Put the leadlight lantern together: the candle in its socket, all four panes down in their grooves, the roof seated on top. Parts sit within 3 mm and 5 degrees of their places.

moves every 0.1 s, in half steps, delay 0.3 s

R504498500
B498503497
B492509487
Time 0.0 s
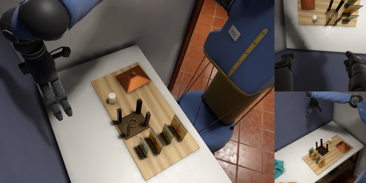C559 R440650340499600499548500412153t500408677i515590678m485590678e516570424

B485518475
B478528463
B472537452
B467543443
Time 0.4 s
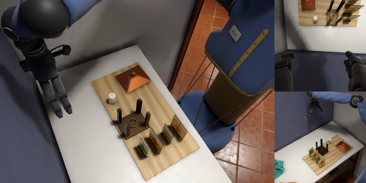C559 R440650346500600500545500411153t500408677i515590678m485590678e520569427

B463548437
B460552432
B460554430
B461553431
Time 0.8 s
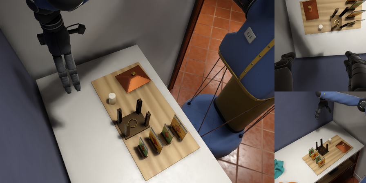C559 R449649372499600500530500405153t500408677i515590678m485590678e540569440

B462550435
B465545441
B470538449
B476530459
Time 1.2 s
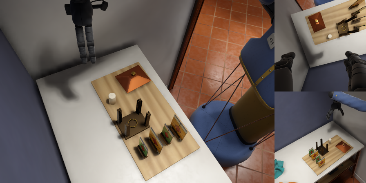C559 R463650403499600500510500401153t500408677i515590678m485590678e566570451

B483522471
B490512484
hold
hold
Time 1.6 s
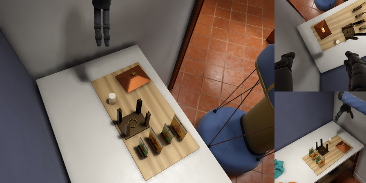C559 R476650420499600500498500400153t500408677i515590678m485590678e583570455

hold
hold
hold
hold
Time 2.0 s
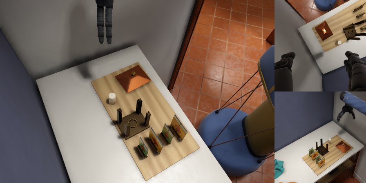C559 R476650422500600500497500400153t500408677i515590678m485590678e585570456

hold
hold
hold
hold
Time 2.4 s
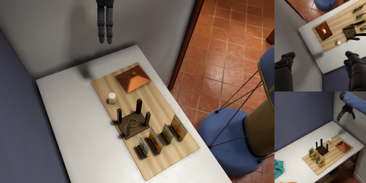C559 R477650421499600500497500400153t500408677i515590678m485590678e585570455

R505504489500494500500t500504500i500496500m500496500
R505514478500486500500t500512500i500488500m500488500e497506486
R507522468500480500500e499502482
R506526464500476500500t500510499i500490499m500490499e499504482
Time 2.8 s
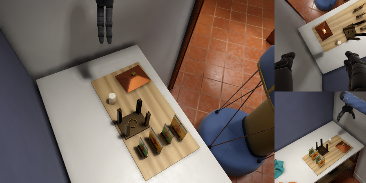C559 R476650421499600500499500400153t500409677i515589678m485589678e585570455

R507528462500474500500t500508499i500490499m500490499e494512484
R505528463499474502500t500507500i500489500m500489500
R505530461499474502500t500506500i500488500m500488500
R507530462500476500500t500506500i500487500m500487500
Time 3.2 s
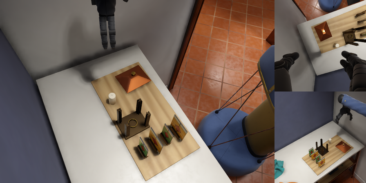C559 R477656414500600500515500401129t500423677i515574678m485574678e585569452

R506528459500476500500t500507500i500488500m500488500
R506528459499474502500t500508500i500488500m500488500
R505528461499474502500t500508500i500488500m500488500
R506528464500474500500t500509500i500488500m500488500
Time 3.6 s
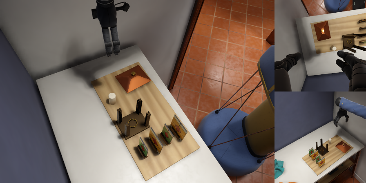C559 R478663406500600500533500406106t500431677i515559678m485559678e584571450

R505528461500474500500t500509500i500488500m500488500
R506528459500474500500t500510500i500495500m500495500
R506528459500474500500t500510500i500495500m500495500e484534482
R505530461499474502500t500511500i500497500m500497500
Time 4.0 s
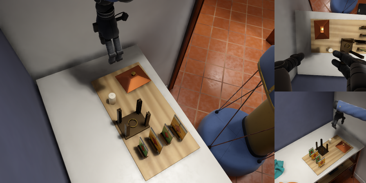C559 R478669398500600500551500414082t500442677i515545678m485545678e583573446

R504530465499476502500t500507500i500499500m500499500
R506528464500474500500t500506499i500494499m500494499e483534478
R507526466500474500500t500503500i500499500m500499500
R503526471500474500500t500505500i500496500m500496500
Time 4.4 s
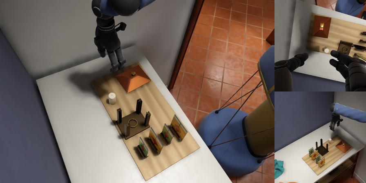C559 R478676391499600500566501425065t500454677i515541678m485541678e581577443

R504524476500474500500t500513498i500491499m500491499e488528482
R505524478500476500500t500502500i500499500m500499500e484534487
R504528480500482500500i500503500m500503500e485534489
R504532480500488500500i500506501m500506501
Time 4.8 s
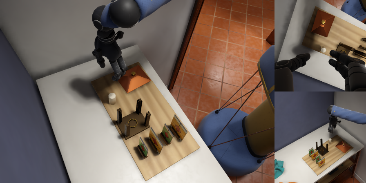C559 R479682384500600500580500440054t500460676i515536678m485536678e579581440

R505542478500492500500
R505548478
R504550484
R505548489
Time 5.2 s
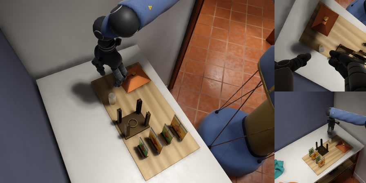C559 R479690381500600500585500448057t500459676i515539678m485539678e576586438

R504544495
R503542497e479548509
R503542499
R503542499
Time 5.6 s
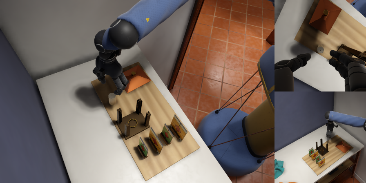C559 R479700378500600500586500448058t500459676i515539678m485539678e573592439

R503534497
R503524497
R503512499
R503504499
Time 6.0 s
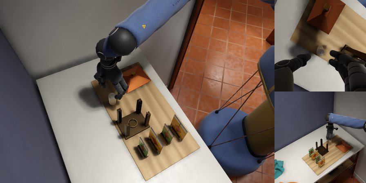C559 R479709378500600500586500448058t500459676i515539678m485539678e570599441

hold
hold
hold
hold
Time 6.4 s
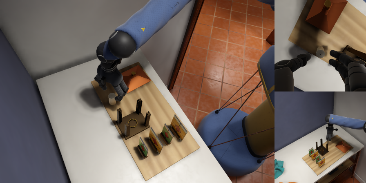C559 R479711378500600500586500448058t500459676i515539678m485539678e570600441

R503496497
R505494498
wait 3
R501510498t500504500i500496500m500496500
R499524497500502500500t500505500i500495500m500495500
R499538497i500495500m500495500
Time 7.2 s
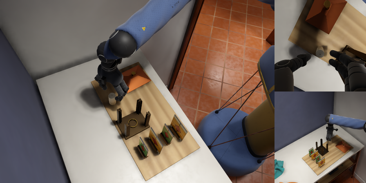C559 R480711378500600500586500448058t500459676i515539678m485539678e570600442

R501542498t500505500i500495500m500495500
R503538499t500505500i500495500m500495500
R503530499t500505500i500495500m500495500
R503514499t500505500i500495500m500495500
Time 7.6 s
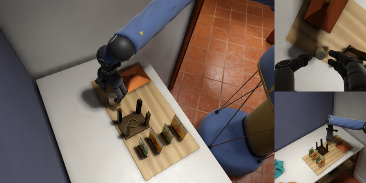C559 R479718378500600500585500447048t500464676i515534678m485534678e568604441

Rt500505500i500495500m500495500
Rt500505500i500495500m500495500
Rt500504500i500495500m500495500
Rt500504500i500495500m500495500
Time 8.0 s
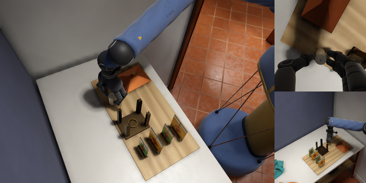C559 R479723378500600500585500447037t500470676i515529678m485529678e567607442

Rt500504500i500495500m500495500
Rt500499500i500495500m500499500
Rt500503499i500498499m500498499
Rt500508497i500495498m500495498
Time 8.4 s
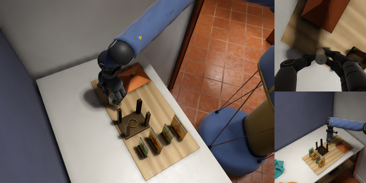C559 R479723378500600500585500448027t500474677i515523678m485523678e567607442

R501496498t500512496i500494497m500492497
R501486498t500509497i500495498m500494498
R503474497i500494498
R503456497m500494498
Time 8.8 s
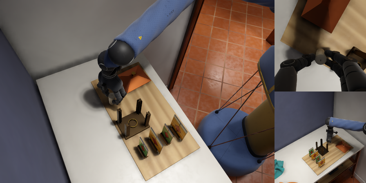C559 R479723378500600500585500448025t500475676i515522678m485523678e567607442

R503440499m500493498
R501422498
R503412499t500509497
R501404498500504500500i500493498
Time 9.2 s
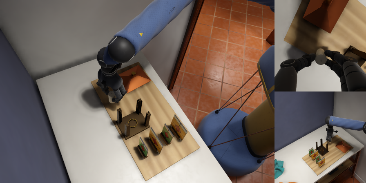C559 R479715378500600500585500448025t500475676i515522678m485523678e569602442

R503402499500508500500e520460472
R505398493500514500500t500510497m500492498e523460464
R512400488501518498500
R529422467501522498500t500511497i500492498
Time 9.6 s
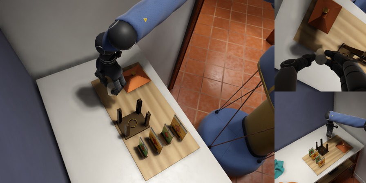C559 R479695378499600500584500445025t500475676i515522678m485523678e573592440

R549450445500524500500i500491497m500491497
R564476429502524501500e517476475
R568490424501522498500e517480470
R572500421501522498500t500511496
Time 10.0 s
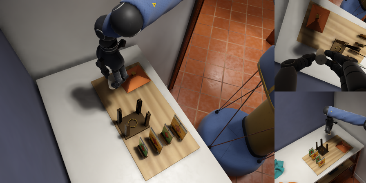C559 R484679371499600499574500433024t500476676i515522678m485523678e578585436

R567504426500522500500e506498474
R557520437500522500500e506502476
R547536450498520499500e492516482
R527550470499516497500e483534495
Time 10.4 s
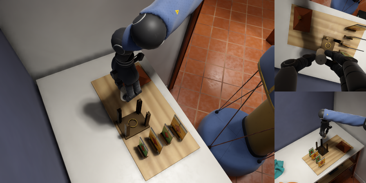C559 R498679356499600500562501422024t500476676i515522678m485522678e581580432

R514552488498512499500
R503540497498508499500
R504524500500506500500
R504508500
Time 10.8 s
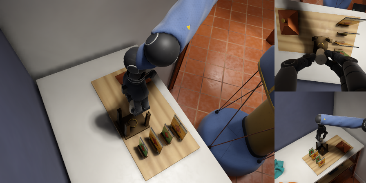C559 R504689349500600500552500415024t500476676i515522678m485522678e579584431

hold
hold
hold
hold
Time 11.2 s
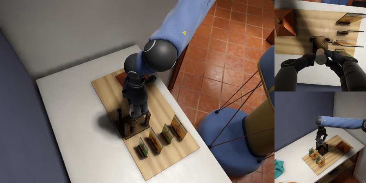C559 R505692349500600500550500413024t500476676i515522678m485522678e578586431

hold
R503510499
R503522499498500499500
R502540501
R502552501498500499500
R502560501
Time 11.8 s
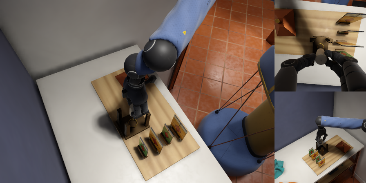C559 R505694349500600500550500413024t500476676i515522678m485522678e577588432

R502560501
R503558499e484538502
R504552500e487532501
R503540499e489530500
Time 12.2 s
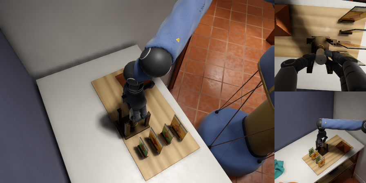C559 R504705349501600499550499413024t500476676i515522678m485522678e573595434

R503528499e492524499
R503520499
R503514499
R503512499
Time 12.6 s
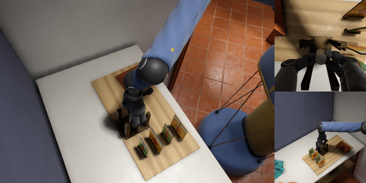C559 R505716349501600499550499413024t500476676i515522678m485522678e571600434

R503512499
hold
hold
R501502498
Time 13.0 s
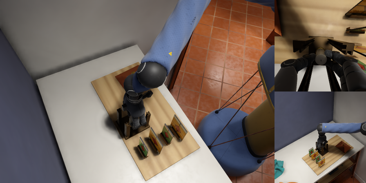C559 R505720349500600499550499413024t500476676i515522678m485522678e570602434

hold
Rt500508497i500494498m500493498
Rt500503499i500498499m500498499
R503500499t500499500i500501500m500501500
R503498499t500498500i500502500m500502500
R503494499t500497500i500503500m500503500
R503484499t500496500i500504500m500504500
R503470499
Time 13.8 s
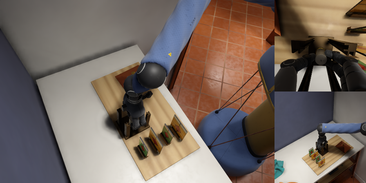C559 R504720349500600499550499413027t500474676i515523678m485524678e570602434

R503450499i500503500
R502434501m500502500
R500420500m500501500e520460493
R503414499498498499500e521456491
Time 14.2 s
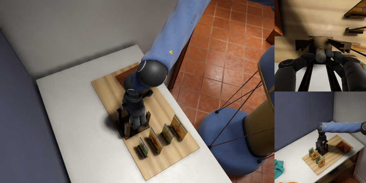C559 R505714349500600499550499413035t500471676i515527678m485528678e571599434

R503420499496492500500
R502434501493484501500
R503448497490476502500
R505456489486470503500
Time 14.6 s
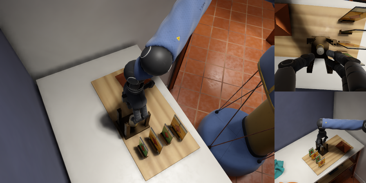C559 R505698349500600497552497415036t500470676i515528678m485529678e575589436

R507468483486468503500t500499500
R508476480486468503500
R509484478486468503500
R510490476483468504500
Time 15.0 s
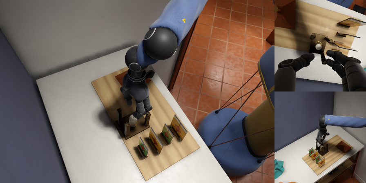C559 R505689347499599488568492427036t500470676i515528678m485529678e577584442

R512496470483466504500
R512496466483466504500
R514498460484466502500e495510507
R518498458484466502500e493512501
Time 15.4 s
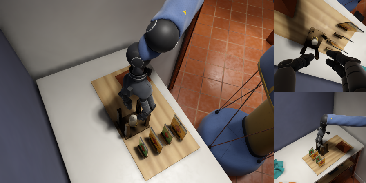C559 R507687342501598478584487447037t500470676i515528678m485529678e576584448

R518498458483466504500
R515500459483466504500
R513500458483466504500
R513498458483466504500
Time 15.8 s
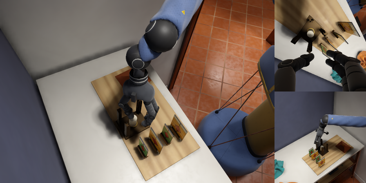C559 R510686333505595468595485472037t500470676i515528678m485529678e575586449

R513500462483466504500
R514502467483466504500
R510504472483466504500
R507508477484468502500
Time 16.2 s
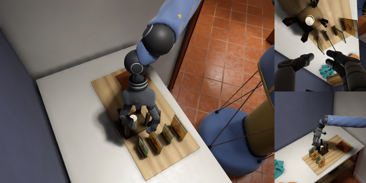C559 R512687325512591460599486498037t500470676i515528678m485529678e574589448

R507518479484468502500
R508528480485468505500
R506536485485468505500
R504538491483468504500
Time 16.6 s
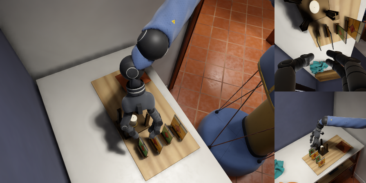C559 R514689319521586454597489524037t500470676i515528678m485529678e572594446

R502532496486472503500
R501524498491480501500
R503510499496490500500
hold
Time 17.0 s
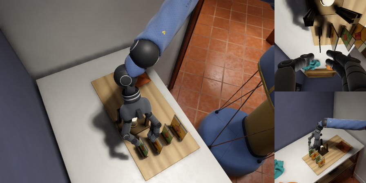C559 R514697317529582451589496546037t500470676i515528678m485529678e569600445

hold
hold
R503502499t500503500i500496500m500496500
R503508497t500504500m500495500
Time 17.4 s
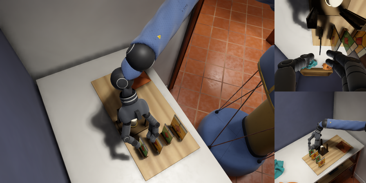C559 R515698317532581451586497550037t500470676i515528678m485529678e569602444

R503514497501500503500i500496500m500495500
R505520498t500504500i500496500m500495500
R504524500t500504500i500496500m500495500
R504526500t500504500i500496500m500495500
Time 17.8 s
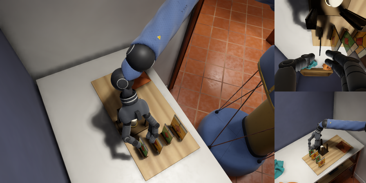C559 R515700317531581451587497550030t500473676i515525678m485524678e568603444

R503524499t500504500i500496500m500495500
R503522499t500504500i500496500m500495500
R503516499t500504500i500496500m500495500
R503510499t500504500i500496500m500495500
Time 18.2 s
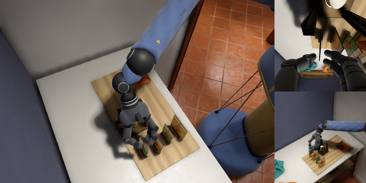C559 R515706317531582451587497550020t500477676i515520678m485519678e567605444

R503504499t500504500i500496500m500495500
Rt500504500i500496500m500495500
Rt500504500i500496500m500495500
Rt500504500i500496500m500495500
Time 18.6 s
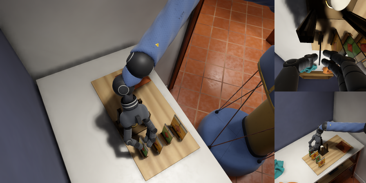C559 R515709318531582451587497550010t500482676i515516678m485513678e567607444

Rt500504500i500496500
Rt500499500i500495500m500500499
Ri500495500m500500499
R502496496t500506498i500497499m500494498
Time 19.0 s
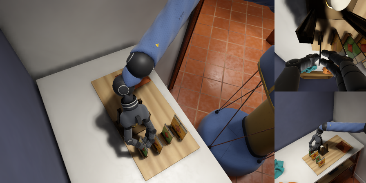C559 R515709318531582451587497550002t500486677i515511678m485509679e567607444

R502486496t500513495i500495497m500490496
R503472499t500517493i500492495m500487495
R503450499i500491495
R503430499i500490495m500487494
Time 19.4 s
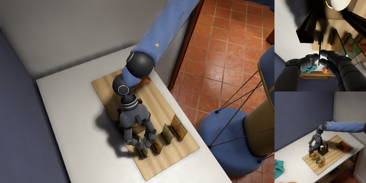C559 R515708317531582451587497550000t500486676i515509678m485508678e567607444

R501412498i500490496
R503402499
R503392499
R500388500
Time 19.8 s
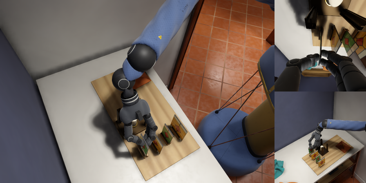C559 R515695317531582451587498550000t500487676i515509677m485508678e570599445

R488392512
R476406527500498500500
R456442553
R439476574500498500500
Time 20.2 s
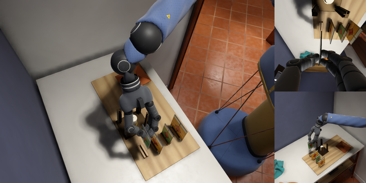C559 R514672319530582451587498550000t500488676i515509678m485508678e574588445

R431498584
R433502578
R449514561
R467528543
